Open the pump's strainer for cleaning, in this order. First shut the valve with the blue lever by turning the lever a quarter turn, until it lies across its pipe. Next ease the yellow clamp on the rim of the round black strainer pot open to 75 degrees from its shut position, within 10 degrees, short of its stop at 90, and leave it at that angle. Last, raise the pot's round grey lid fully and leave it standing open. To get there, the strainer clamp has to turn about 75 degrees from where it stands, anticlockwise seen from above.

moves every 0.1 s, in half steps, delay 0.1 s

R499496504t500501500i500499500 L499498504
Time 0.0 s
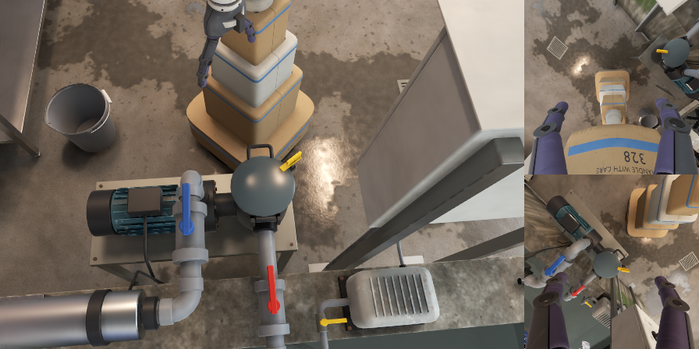C567 R485660379500600500565500576126t500426646i500574647e438580408 L566631454500600500436500424126t500575646i500426647e554573520

R499498501500502500500t500512500i500488500
R497500500500504500500
R494504497500506500500t500511499i500489499
R491504495500508500500t500507499i500490499
R490506493500510500500t500506500i500489500
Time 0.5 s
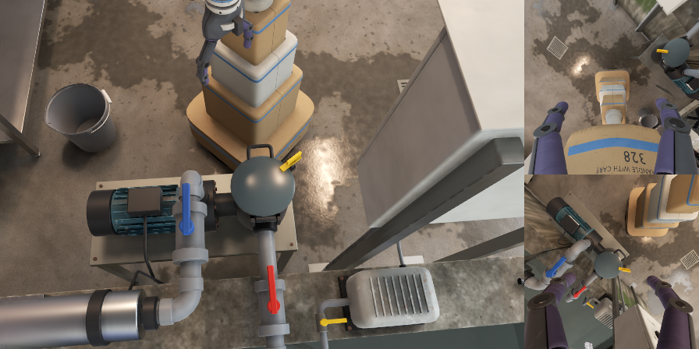C567 R484662378500600501568499574102t500440646i500559647e438581407 L566631454500600500436500424126t500575646i500426647e554573520

R490508490497510500500t500505500i500488500
R490508490497510500500t500506500i500488500
R490506493500510500500t500507500i500488500
R491504495500510500500t500508500i500488500
R493504496499508501500t500508500i500488500
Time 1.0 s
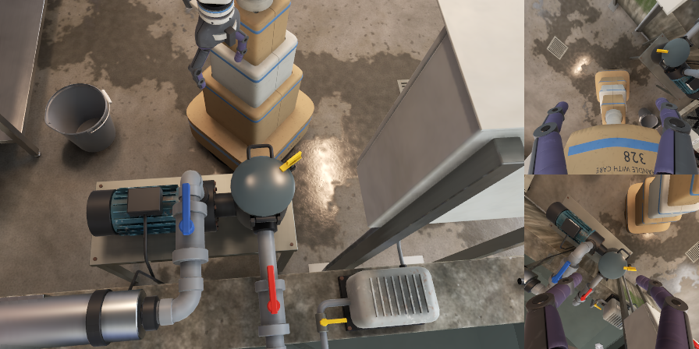C567 R482664375500600500574500567075t500450646i500541647e436582406 L566631454500600500436500424126t500575646i500426647e554573520

R494502497499506501500t500508500i500488500
Rt500508500i500489500
Rt500508500i500495500
Rt500511500i500496500
Rt500512500
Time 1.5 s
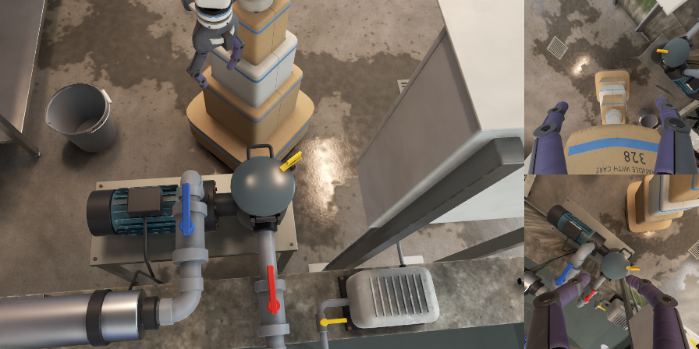C567 R481665374499600500576500565049t500463646i500529647e436583405 L566631454500600500436500424126t500575646i500426647e554573520

Rt500502500i500494499
Rt500509498i500483495
R500494506t500504499i500495499
R502494507t500502500i500505501
Rt500500501
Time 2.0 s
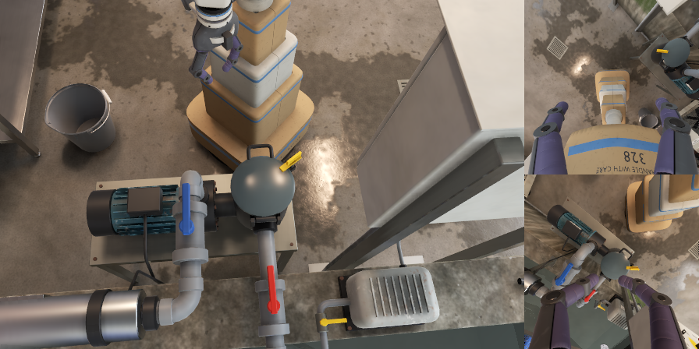C567 R481664375499600500576501565031t500473645i500520645e436583406 L566631454500600500436500424126t500575646i500426647e554573520

R500496506
R499496504
Ri500501500
R497500497499502499500
R493506485493514496500
R482516464487530493500e479514496
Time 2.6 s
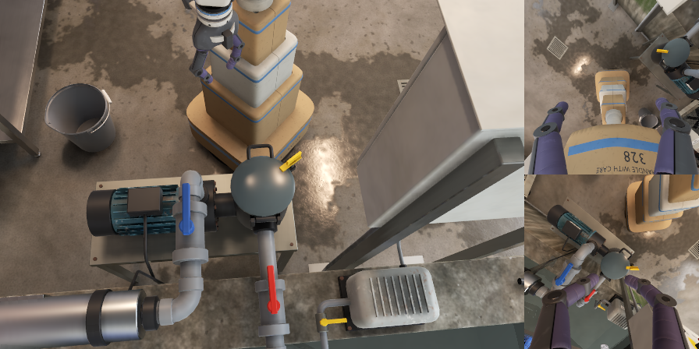C567 R481665374500600499577501564038t500473646i500527646e435584405 L566631454500600500436500424126t500575646i500426647e554573520

R472528443481548488500e470518497
R461540425474566481500e459528497
R451550412470582474500e450540494
R447558411469592468500e447548491
R447566414468600461500e449556490
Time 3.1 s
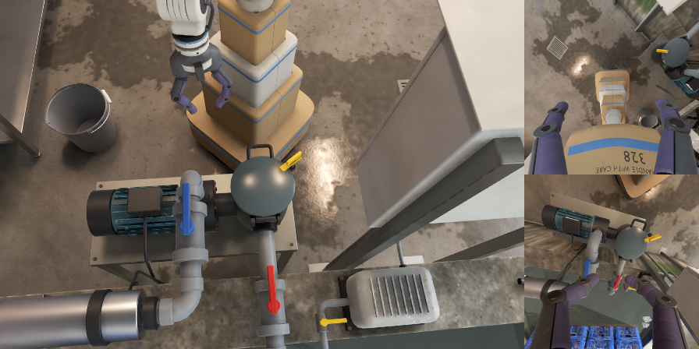C567 R471676354509597477599494512038t500473646i500527646e424592404 L566631454500600500436500424126t500575646i500426647e554573520

R446570424468604456500e449564490
R446574435470606450500e452572490
R451572450472602446500e460574490
R458566466473594447500
R466556481476584450500
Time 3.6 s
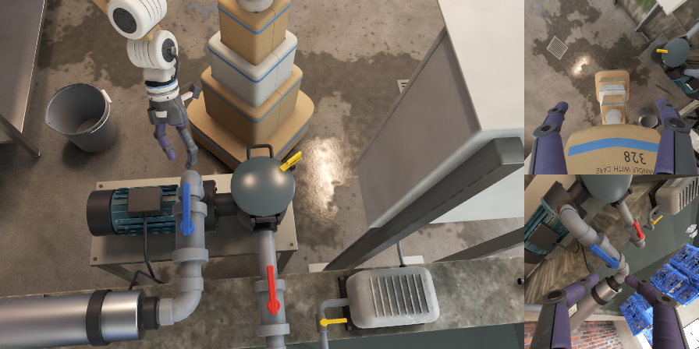C567 R458695335510582444560450438038t500473646i500527646e412609402 L566631454500600500436500424126t500575646i500426647e554573520

R473548494479570455500e488554489
R479538499482556464500e490552490
R486526503487540473500e496536493
R492512506491524483500e500520494
R497504506e500510497
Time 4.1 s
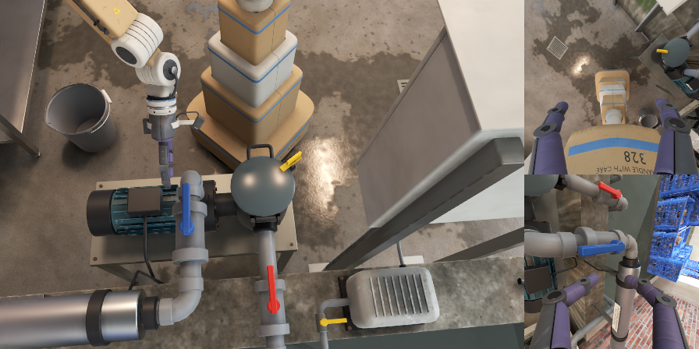C567 R452706332501570429503429430038t500473646i500527646e410619400 L566631454500600500436500423126t500575646i500426647e554573520

Re500508497
hold
hold
R500506497
R501516493
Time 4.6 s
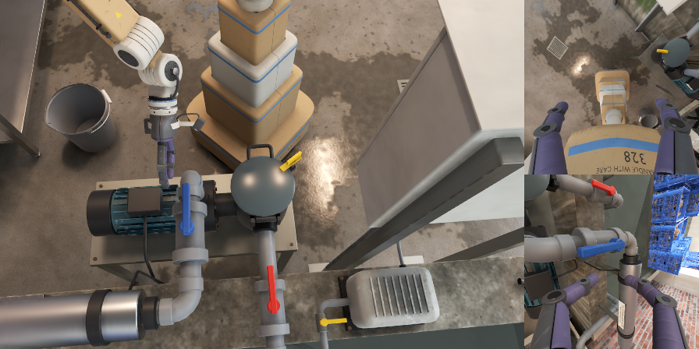C567 R452706332501569428501428431038t500473646i500527646e410620400 L566631454500600500436500424126t500575646i500426647e554573520

R505528489
R508532486
R510532484
R511526488
R514516494
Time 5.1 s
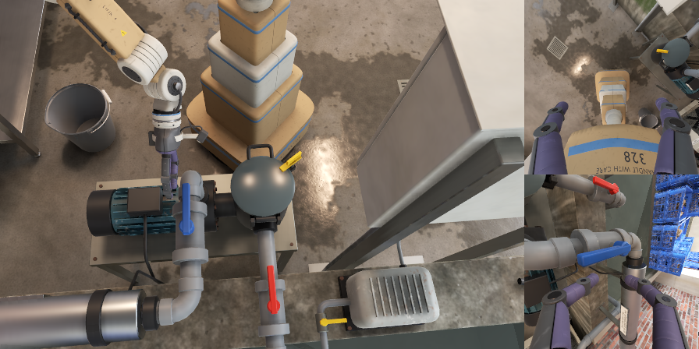C567 R453715328501570428501428430038t500473646i500527646e413628397 L566631454500600500436500424126t500575646i500426647e554572520

R520508500
R533502506497498500500
R547498509496494499500t500499500
R562498507494492497500
R568496501493492496500
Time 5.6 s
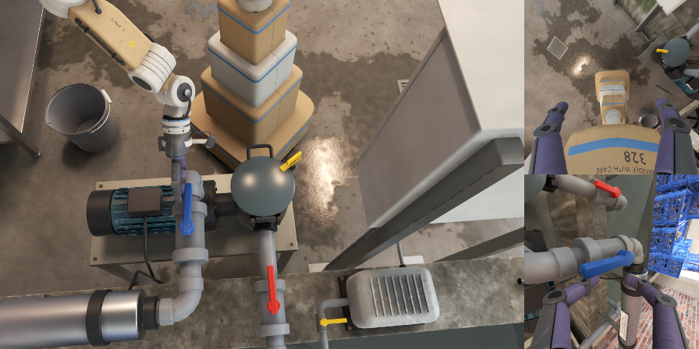C567 R460717328502568427504427432037t500474646i500527646e415634395 L565631454500600500436500424126t500575646i500426647e554573520

R569496494493492496500t500497501
R569496486493492496500
R565496479493492496500
R560496472491494495500
R551494463491494495500
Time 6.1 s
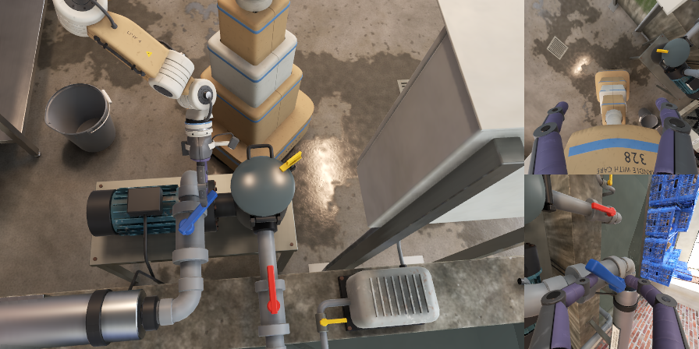C567 R474717324507564423509423437040t500471646i500527646e420644392 L566631455500600500436500423126t500575646i500426647e554573520

R547494459493492493500
R537494461494492494500
R532496464494494494500t500502500
R525496465494496494500t500503500
R519494468t500504500
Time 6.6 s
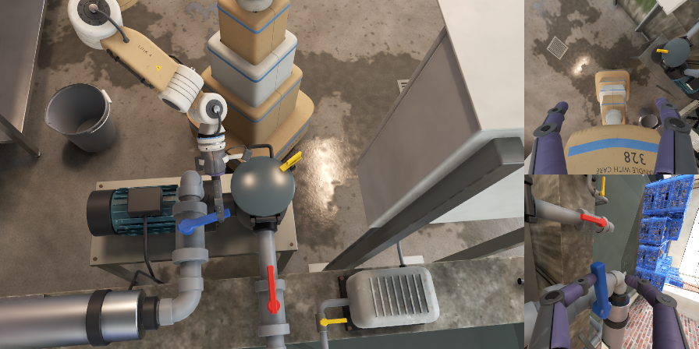C567 R482717315512561422511421440042t500469646i500527646e425650391 L565631455500600500436500423126t500575646i500426647e554573520

R513494474t500505500
R511494480496500496500t500506500
R508494486t500507500
Rt500508500
L501498501
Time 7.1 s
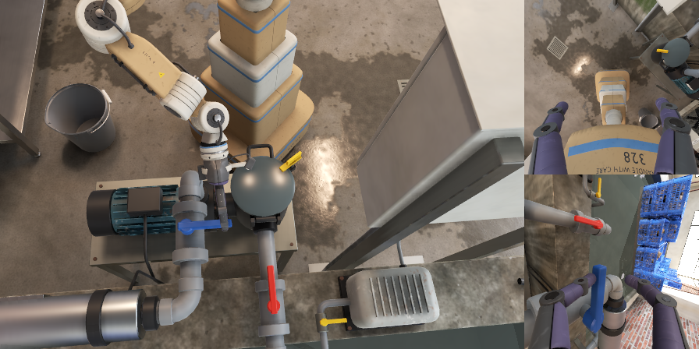C567 R483717311513560421512420441042t500469646i500527646e426651390 L565631455500600500436500424126t500575646i500426647e554573520

Rt500509500
R508494494t500504500i500496500
R510492510497500497500t500501499
R515492534500496500500t500501499i500496500
R521496565506490506500i500496500
R528498590514482511500i500496500
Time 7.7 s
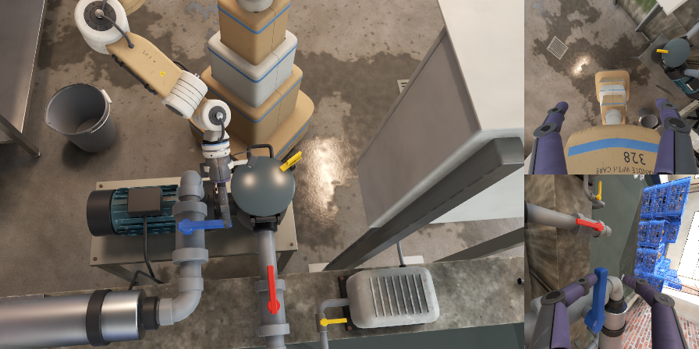C567 R486717315515561422513421440037t500470646i500523646e425649391 L566632453500600501436500423126t500575646i500426647e554573520

R539502595519478515500i500496500
R549506591520478516500t500503499i500497499
R557514585520478516500t500512497i500486495
R560518582520478516500t500510500i500498500e558532486
R564522580520478516500t500505499i500492498e568534484
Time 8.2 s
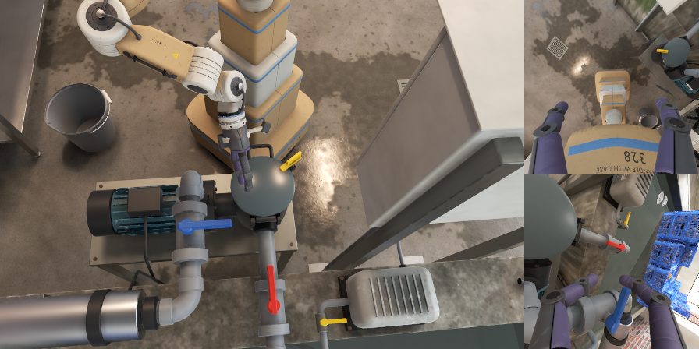C567 R499720339520575437535435433020t500477644i500514644e432654389 L566631454500600500436500424126t500575646i500426647e554573520

R564524578520478516500t500512496i500482492
R566530576522478518500t500500501i500500501
R567536575522478518500t500506499i500494498e587522489
R567542569520478516500t500496504i500515506e587504489
R562546562520478516500e583498494
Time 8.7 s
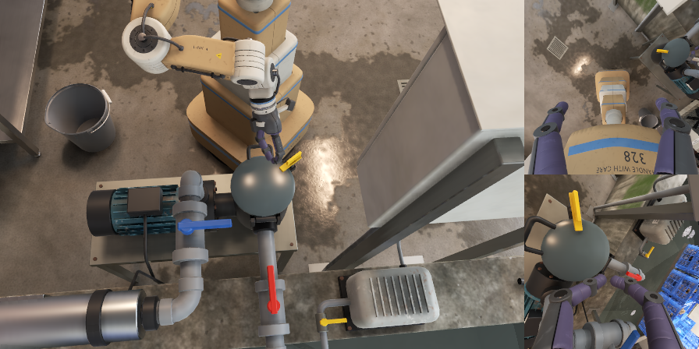C567 R516730359518588456557454432005t500485644i500507643e453660386 L566631454500600500436500424126t500575646i500426647e554573520

R558558558522476515500t500496502e579508504
R551566551522478515500
R538572539514484511500
R526572525509490505500
R513566515
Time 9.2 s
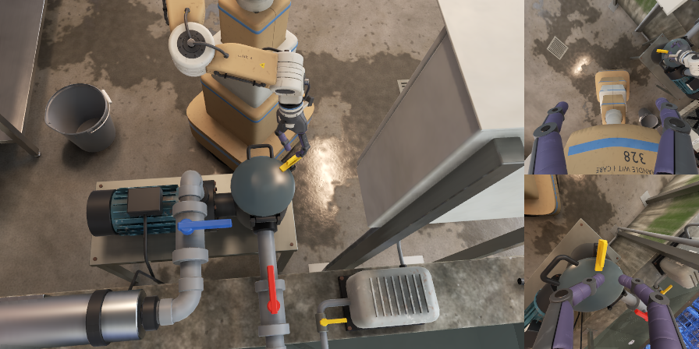C567 R529748371513596474574473438020t500481646i500518647e469666389 L566631454500600500436500424126t500575646i500426647e554573520

R504556510501498501500
R500540506
R500526503
R499512504
R497502503
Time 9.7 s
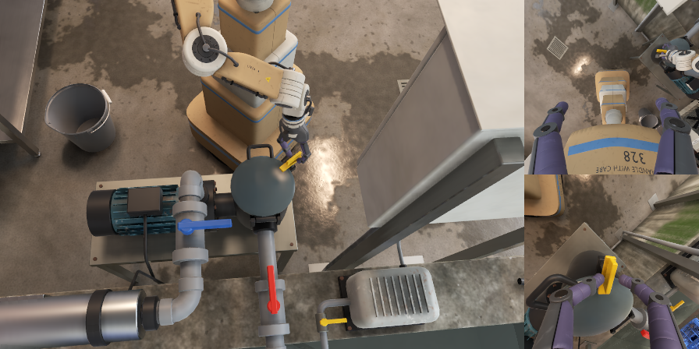C567 R531760373512596476575475439020t500481646i500518647e472671392 L566631454500600500436500424126t500575646i500426647e554573520

hold
hold
R500496503497482503500
R497496503495462509500
R497496503492446514500
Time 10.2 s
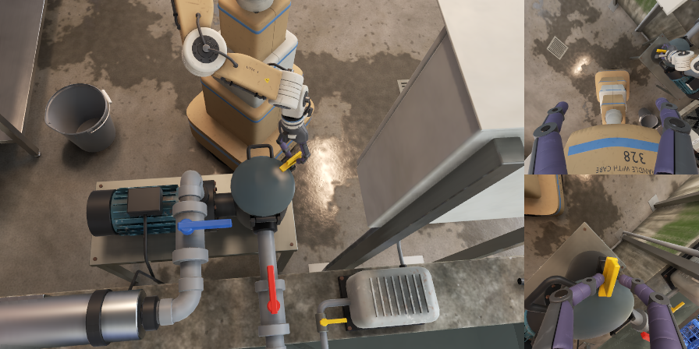C567 R530760372513596476580476446020t500481646i500518647e471670391 L566631454500600500436500424126t500575646i500426647e554573520

R500496503492440517500
R500496503492436517500
R500496503490436516500
R499496504492436514500
R497496503492434514500
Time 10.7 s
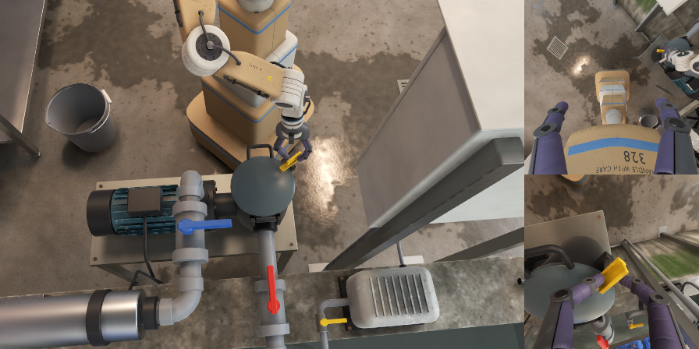C567 R530760372513596475599487499021t500481646i500518647e473667390 L566631454500600500436500424126t500575646i500426647e554573520

R497496503492434514500
R497496503492436514500t500501500i500498500
R497496503492434514500i500497499
R497496503492436512500t500502499
R497496503492434512500i500497499
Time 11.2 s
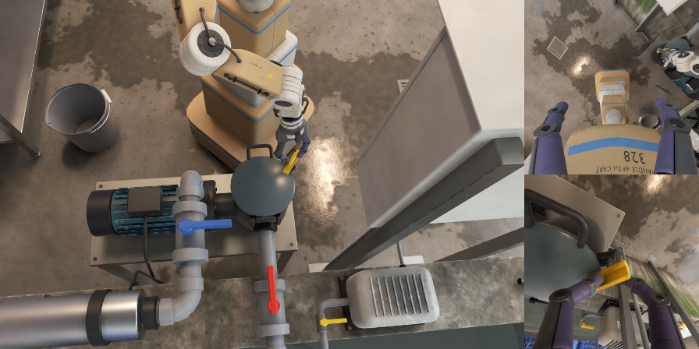C567 R530760373515596477583501556024t500480647i500520647e472663388 L566631454500600500436500424126t500575646i500426647e554573520

R497498503490434513500t500503499i500497499e508482494
R497498503490438513500i500496499
R497496503492444512500
R497496503492452509500t500503499
R496496502493460507500i500496499
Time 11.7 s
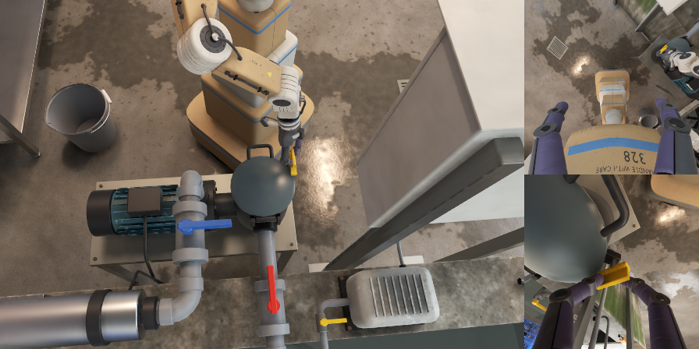C567 R530760373517596479540513591022t500480646i500519647e473659387 L566631454500600500436500424126t500575646i500426647e554572520

R496496502494470506500t500504499
R497498503496478504500
R499498501497488503500i500496499
Ri500495499
hold
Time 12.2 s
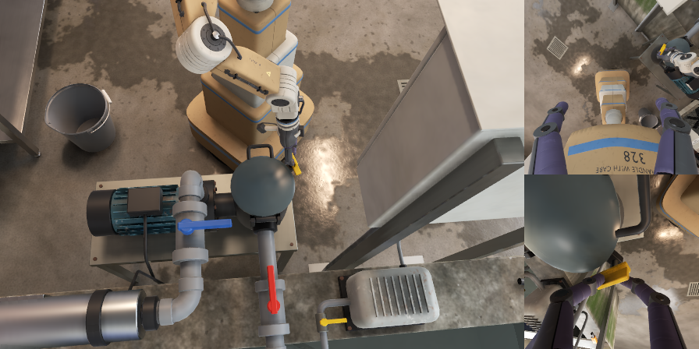C567 R529760373518596479520517597021t500482646i500519646e473658386 L566631454500600500436500424126t500575646i500426647e554572520

hold
R499492501500508500500t500492500i500505500
R500484503500516500500t500490500i500507500
R500472503500516500500t500490499i500508499
R500462506499512499500t500496500
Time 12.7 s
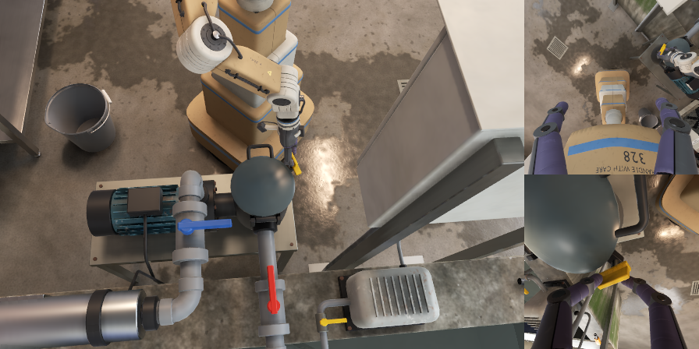C567 R529759372516596478527517595033t500474646i500523647e473658386 L566631454500600500436500424126t500575646i500426647e554573520

R493462510493500502500i500503500
R486468517487488502500
R477476525483478503500t500501500
R470484532479474505500
R466492536476472505500
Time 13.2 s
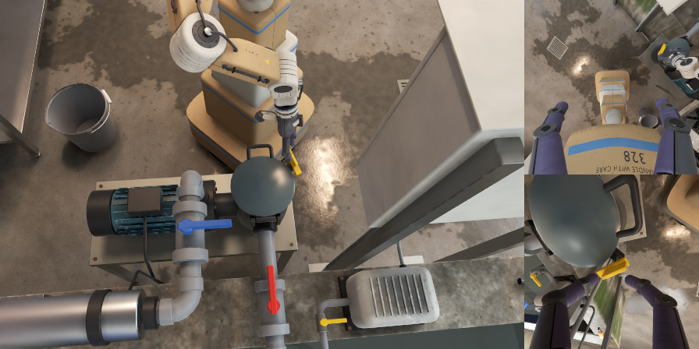C567 R526751376517594470519526595039t500472646i500528646e469655384 L566631454500600500436500423126t500575646i500426647e554572520

R467500538476470505500e487504499
R467506538476470505500e490510502
R467510535476472505500e489512500
R467516535477470503500e489512503
R470520532477470503500
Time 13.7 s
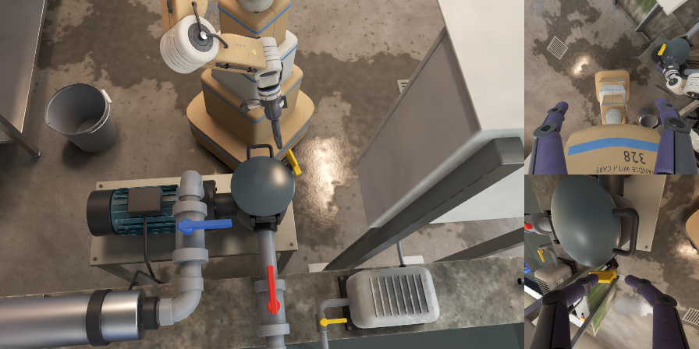C567 R517753384524587456493547588039t500473646i500528646e465657385 L566631454500600500436500424126t500575646i500426647e554572520

R471524530477472503500
R471528528477472503500e527508506
R475526518480474503500e534508508
R485526510483478503500e509530514
R486526503484480502500e472556521
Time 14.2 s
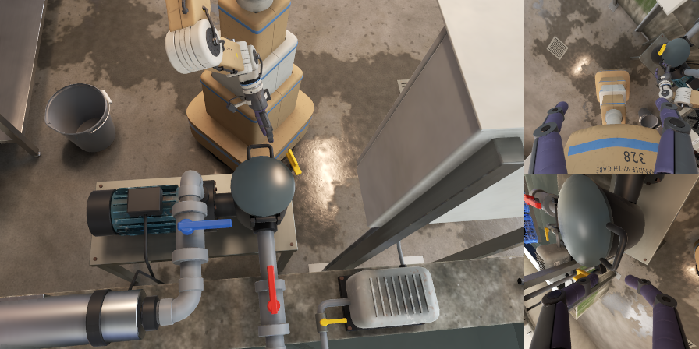C567 R510760390533578447470562573039t500473646i500528646e469662387 L566631454500600500436500424126t500575646i500426647e554573520

R484524493483480500500e462560525
R487522482483480500500e472548523
R498518468487486499500e469526512
R502512458e460508504
R502504458e459496497
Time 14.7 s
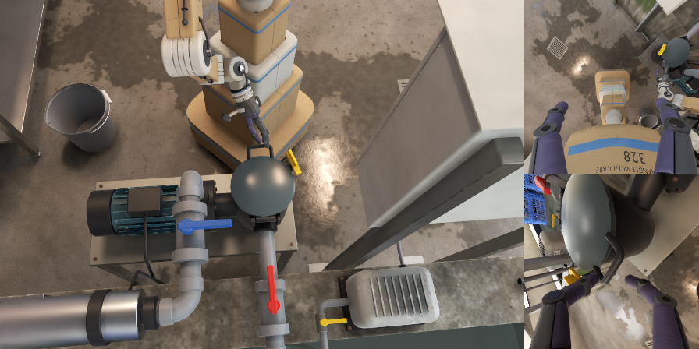C567 R508767385539572443459569559039t500473646i500528646e460671391 L566631454500600500436500423126t500575646i500426647e554573520

R501496470e467494497
R501494487e480496498
R500494497
hold
hold
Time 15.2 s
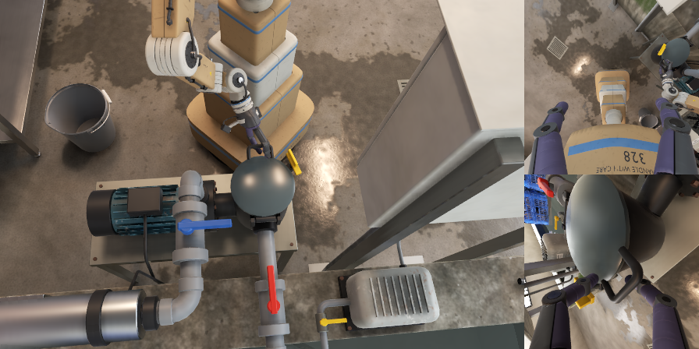C567 R508767379540572443459570559039t500473646i500528646e455671391 L566631454500600500436500424126t500575646i500426647e554573520

R500482503e489494497
R499466501500502500500e474488495
R497448500499504499500e463484495
R499432499497504497500i500499500e456482497
R500416492494506497500i500498500e455472493
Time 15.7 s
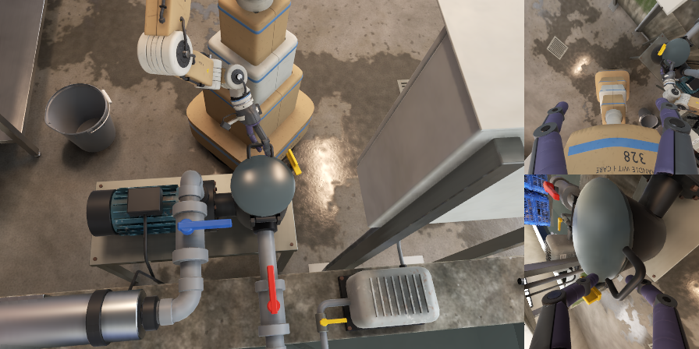C567 R507759379539571442460570559040t500473646i500529647e448668390 L566631454500600500436500424126t500575646i500426647e554572520

R501404482494506497500
R502402472496506496500
R505402463496508496500i500497499
R505406455494508497500i500496499
R506408448494506497500
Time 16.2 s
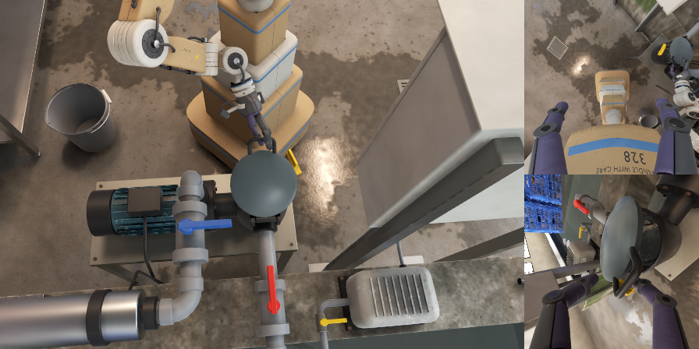C567 R508735371537568437466573559040t500473646i500529647e437655387 L566631454500600500436500424126t500575646i500426647e554572520

R504416438494506497500
R502424431494508497500i500495499
R502432422496508499500
R502440416496508499500
R502452411496508499500
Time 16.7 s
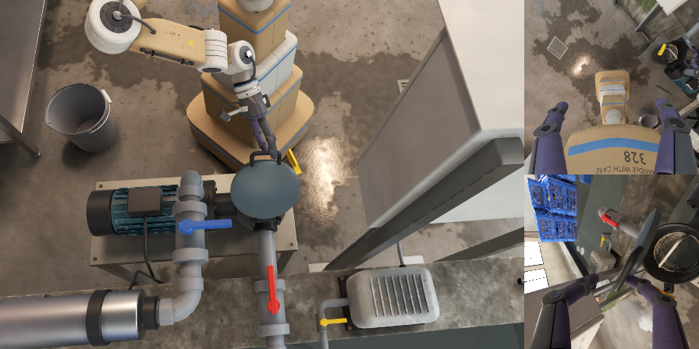C567 R510715351535564431472577557038t500473646i500527647e431644386 L566631454500600500436500424126t500575646i500426647e554572520

R505460408496508499500i500496499
R506472406496508499500i500497499
R508482408496508499500
R508490419494506497500i500499499
R507496426494506497500e531504491
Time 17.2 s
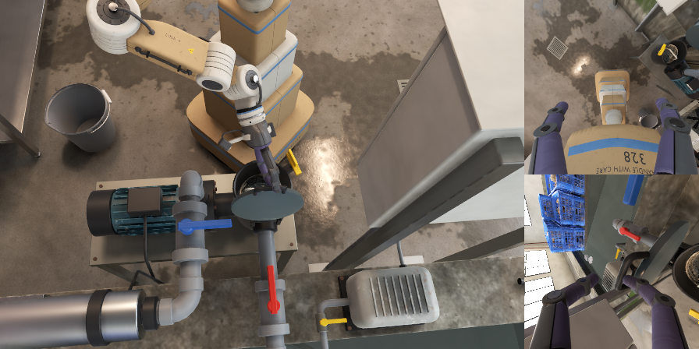C567 R511708326531561427477579556036t500473646i500525646e436644385 L566631454500600500436500424126t500575646i500426647e554572520

R504502438494504500500i500501500
R504504446494504500500i500502501
R503506456i500503501
R502506469499502499500
R502504477499502499500
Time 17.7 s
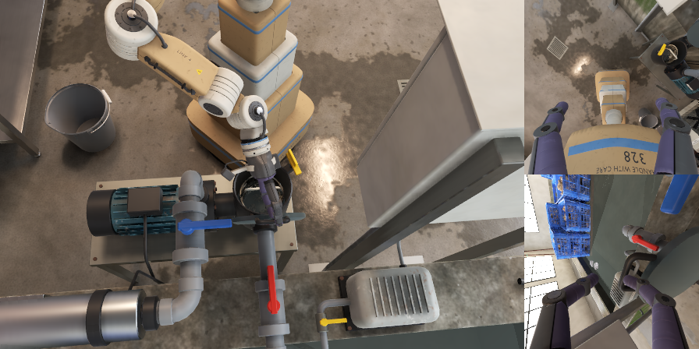C567 R512710310529558424480581554037t500473646i500526646e443645383 L566631454500600500436500424126t500575646i500426647e554572520

R501502484
hold
R497500494
hold
hold
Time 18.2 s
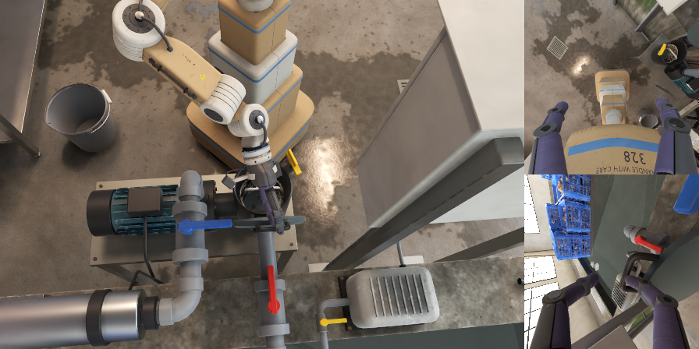C567 R513711308529558424480581555039t500473646i500528646e444646383 L566631455500600500436500423126t500575646i500426647e554573520

R496490518t500492500i500507502
R493480545t500486500i500516502
R493466577i500514500
R491452596i500508499
R493442601i500502499
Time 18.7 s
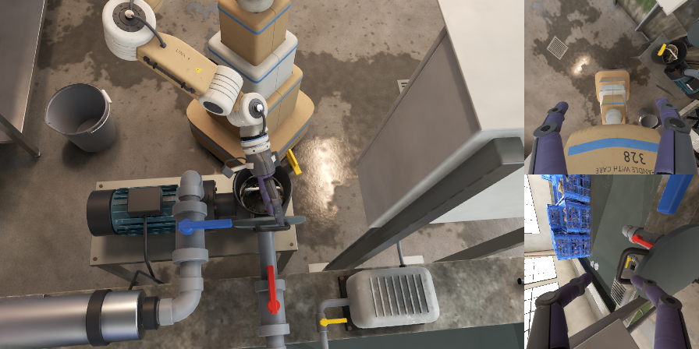C567 R511706318528558423481582554064t500460646i500541647e437643384 L566631454500600501436500424126t500575646i500426647e554572520

R492442592
R495452569
R496462548
R498478526
hold
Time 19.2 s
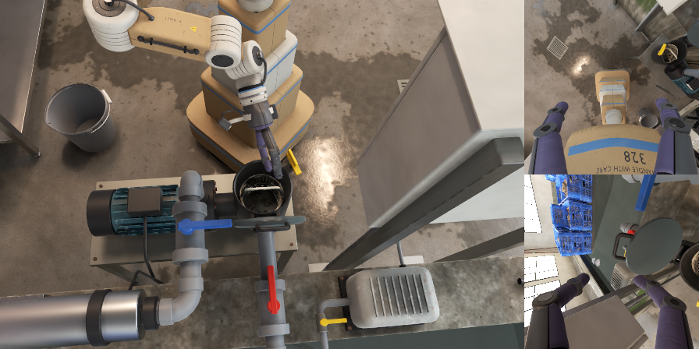C567 R510695336529557423481582554066t500459646i500541646e435640385 L566631454500600500436500424126t500575646i500426647e554573520

hold
hold
hold
hold
hold
